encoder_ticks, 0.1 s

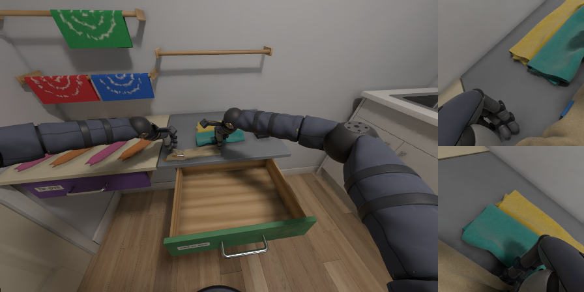R joints 95 15 -102 70 73 -52 53, 683 4 821, -2 9 -100, 97 23 0, 0, tips 14 34 125, 24 51 126, 6 49 126, -10 41 60, -21 40 55. L joints 105 45 -117 90 68 -39 55, 666 216 821, 9 -8 -99, -99 13 -10, 19, tips 15 -30 124, 21 -64 125, 4 -64 125, -13 -64 122, -27 -66 109. Torso joints 534. Base. Head 0 39. Camera 136 0 1257, 78 0 -63, 0 -100 0
3127,2216,884,2847,2874,1459,2653,0,14,34,125,24,51,126,6,49,126,-10,41,60,-21,40,55,3240,2556,711,3077,2827,1607,2670,19,15,-30,124,21,-64,125,4,-64,125,-13,-64,122,-27,-66,109,534,0,0,2048,2047,2492

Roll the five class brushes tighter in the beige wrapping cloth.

3126,2216,884,2846,2873,1460,2653,0,16,44,123,22,46,124,6,47,124,-10,41,60,-21,40,55,3242,2555,712,3074,2833,1606,2664,19,15,-30,125,21,-64,125,4,-65,125,-13,-63,122,-27,-66,109,534,0,0,2048,2047,2492
